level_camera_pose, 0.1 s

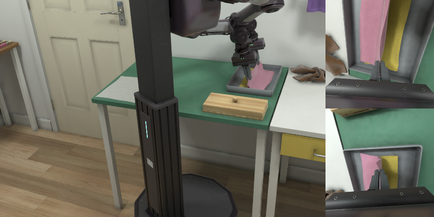R 363 799 1688, 24 97 -11, -89 26 38, 2. L 440 797 1860, 24 97 -10, -89 25 38, 2. Base. Camera 862, -3 49 87, 100 7 0
R591700672524597489411526538002 L610699715524597490411525538002 B500500500

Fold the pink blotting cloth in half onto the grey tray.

R588702673524597490411526538004 L607702716523597490411525538000
